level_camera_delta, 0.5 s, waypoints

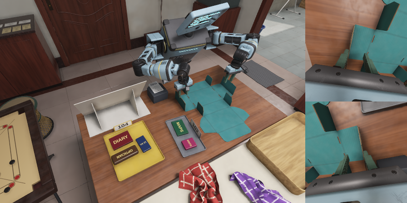R 196 820 837, 11 99 4, -92 11 -38, 44. L 547 820 979, -10 99 -4, -92 -11 -38, 45. Base. Camera 916, -1 73 69, 100 2 0

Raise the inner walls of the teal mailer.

R510501504502500495499 L490501494498500505499 B500500500
